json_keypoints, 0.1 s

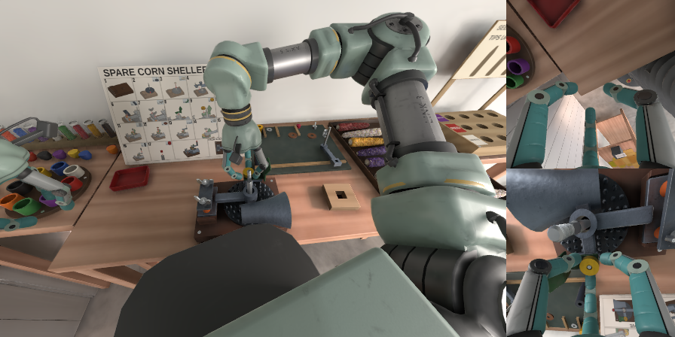R 387 -130 89, -12 -7 -99, 81 58 -14, 33, tips 0 -25 146, 21 12 147, -21 12 147. L 395 267 148, 1 0 -100, -27 -96 -1, 45, tips 0 30 146, 27 -15 147, -26 -16 146. Base. Head -22 47. Camera 99 -29 429, 63 -26 -73, -37 -93 0
{"right": {"points": [401.8, -121.5, 207.6, 365.4, -145.0, 92.5, 408.2, -114.4, 85.0], "thumb": [0.0, -24.7, 146.4], "index": [21.2, 12.4, 146.7], "middle": [-21.3, 12.1, 146.7]}, "left": {"points": [394.0, 266.9, 268.2, 386.1, 236.1, 148.0, 403.7, 298.6, 148.4], "thumb": [0.0, 30.4, 146.4], "index": [26.7, -15.2, 146.9], "middle": [-25.9, -15.6, 146.1]}, "base": [0.0, 0.0, 0.000], "head": [-0.384, 0.821]}

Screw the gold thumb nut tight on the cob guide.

{"right": {"points": [401.5, -121.2, 207.5, 365.7, -145.7, 92.5, 407.5, -113.8, 84.9], "index": [20.8, 12.1, 146.1], "middle": [-20.8, 12.1, 146.1]}, "left": {"points": [393.9, 266.9, 268.2, 386.0, 236.2, 148.0, 403.6, 298.8, 148.4], "thumb": [0.0, 30.7, 146.4], "index": [26.8, -15.4, 146.9], "middle": [-26.1, -16.1, 146.2]}, "base": [0.1, -0.1, 0.000]}
